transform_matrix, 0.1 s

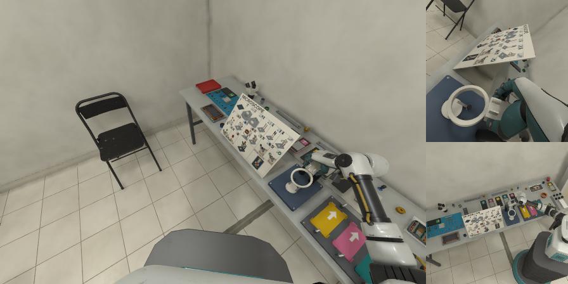R 483 -408 164, 8 -8 -99, 83 55 3, 37, tips 15 21 124, 24 72 125, 8 74 125, -10 43 56, -22 42 50. Base. Camera 69 3 783, 65 7 -76, 10 -99 0
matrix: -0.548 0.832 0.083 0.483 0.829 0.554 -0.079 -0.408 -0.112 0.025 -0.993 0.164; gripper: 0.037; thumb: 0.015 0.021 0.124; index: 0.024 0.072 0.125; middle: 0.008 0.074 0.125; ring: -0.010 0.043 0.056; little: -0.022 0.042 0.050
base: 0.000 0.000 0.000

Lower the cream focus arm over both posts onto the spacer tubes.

matrix: -0.543 0.836 0.081 0.483 0.832 0.549 -0.077 -0.408 -0.109 0.026 -0.994 0.163; gripper: 0.032; thumb: 0.016 0.020 0.124; index: 0.024 0.073 0.126; little: -0.021 0.041 0.051
